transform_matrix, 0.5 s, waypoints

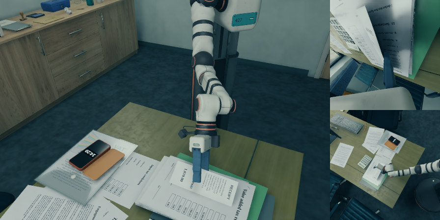R 593 -370 64, 53 -21 -82, -61 58 -54, 80. Camera 1079 -626 683, -79 22 -58, 28 96 -3
matrix: -0.585 -0.610 0.534 0.593 -0.791 0.575 -0.209 -0.370 -0.179 -0.545 -0.819 0.064; gripper: 0.080

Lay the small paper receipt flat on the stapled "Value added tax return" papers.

matrix: -0.623 -0.694 0.360 0.589 -0.755 0.653 -0.047 -0.366 -0.203 -0.301 -0.932 0.058; gripper: 0.090
